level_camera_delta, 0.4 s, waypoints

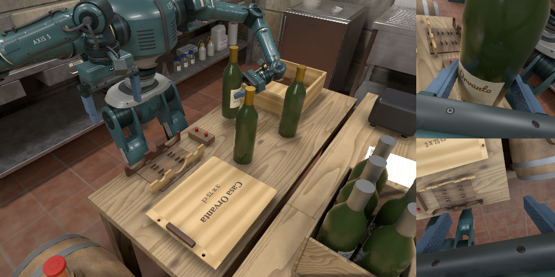R -215 368 564, 1 100 0, -64 0 -77, 110. L 101 577 1010, -90 27 -33, -35 -2 94, 74. Base. Camera 1537, 0 63 77, 100 0 0

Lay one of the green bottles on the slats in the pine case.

R500500500 L507440509520507493490 B500500500
